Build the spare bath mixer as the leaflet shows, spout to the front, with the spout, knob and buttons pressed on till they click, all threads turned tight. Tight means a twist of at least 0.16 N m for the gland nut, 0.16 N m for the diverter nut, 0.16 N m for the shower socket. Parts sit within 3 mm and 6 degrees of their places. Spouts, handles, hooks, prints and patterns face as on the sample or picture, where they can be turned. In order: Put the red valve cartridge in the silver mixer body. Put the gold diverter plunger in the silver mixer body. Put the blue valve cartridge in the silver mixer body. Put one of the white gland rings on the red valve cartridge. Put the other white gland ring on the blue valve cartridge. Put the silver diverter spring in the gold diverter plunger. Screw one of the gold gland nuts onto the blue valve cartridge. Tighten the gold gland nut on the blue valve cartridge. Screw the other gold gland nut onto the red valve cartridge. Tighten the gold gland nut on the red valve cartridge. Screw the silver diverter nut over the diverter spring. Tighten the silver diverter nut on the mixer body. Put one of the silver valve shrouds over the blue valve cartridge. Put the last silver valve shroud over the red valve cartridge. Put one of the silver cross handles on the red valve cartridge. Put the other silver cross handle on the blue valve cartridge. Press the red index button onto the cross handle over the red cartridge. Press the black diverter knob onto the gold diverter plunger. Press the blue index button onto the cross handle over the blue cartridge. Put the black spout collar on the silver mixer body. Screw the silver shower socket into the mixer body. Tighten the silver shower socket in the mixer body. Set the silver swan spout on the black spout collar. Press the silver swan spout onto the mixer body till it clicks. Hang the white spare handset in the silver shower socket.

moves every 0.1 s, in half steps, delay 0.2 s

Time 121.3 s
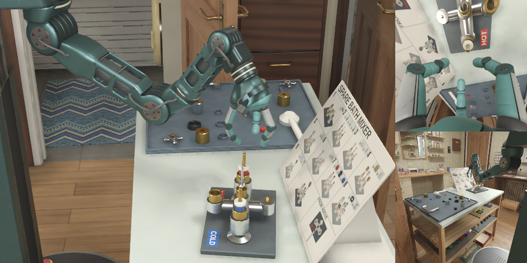C528 R534690607509600501428506569053t500465652i531518652m470517652e475683633

R518514604500482494500
R520516604500482494500
R520516604500482494500
R520518604500482494500
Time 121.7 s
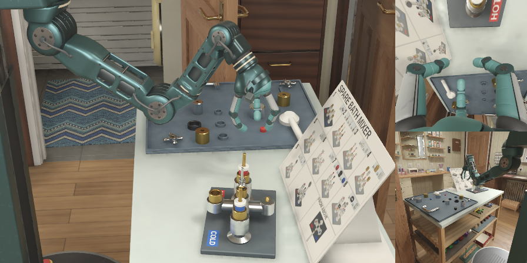C528 R538693627513599502420509560053t500465652i531518652m470517652e476688643

R522516604500482494500
R525518604500482494500
R525518604500482494500
R525518602500482494500
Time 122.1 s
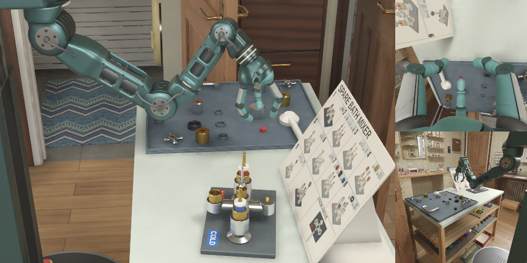C528 R544697652517598504413514547053t500465652i531518652m470517652e475692659

R527520602500484494500
R527520602500484494500
R529520602500482494500
R531518602500482494500
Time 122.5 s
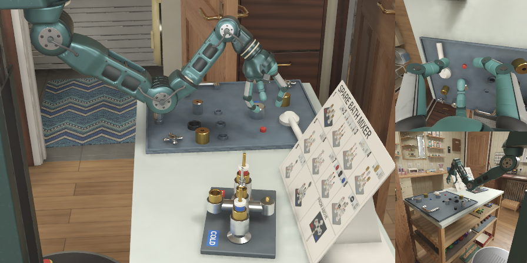C528 R549701675521598506408518536053t500465652i531518652m470517652e473693670

R531518600500484494500
R531520600500484494500
R533520600500482494500
R533520598498482494500
